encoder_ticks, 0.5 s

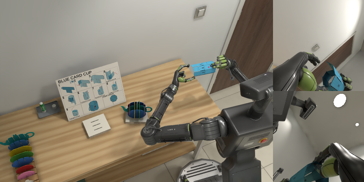R joints 44 18 -31 77 -19 76 70, 460 -15 374, -4 99 10, -43 -11 90, 0, tips 15 41 124, 24 50 125, 6 52 125, -10 43 56, -22 42 51. L joints 38 60 -53 110 40 21 111, 487 121 327, 2 -98 18, -97 -6 -24, 73, tips 15 -3 124, 24 -91 125, 6 -91 125, -10 -40 66, -21 -39 60. Torso joints 420. Base. Camera -552 822 1643, 59 -20 -79, -28 -96 3
2547,2253,1700,2927,1837,2915,2839,0,15,41,124,24,50,125,6,52,125,-10,43,56,-22,42,51,2482,2732,1444,3303,2498,2282,3311,73,15,-3,124,24,-91,125,6,-91,125,-10,-40,66,-21,-39,60,420,0,0,2048

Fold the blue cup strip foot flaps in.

2546,2254,1700,2928,1837,2914,2839,0,20,76,103,17,30,115,4,35,114,-10,43,56,-22,42,51,2583,2668,1408,3253,2482,2226,3351,73,15,-3,124,24,-91,125,7,-91,125,-10,-40,66,-22,-39,59,420,0,0,2048
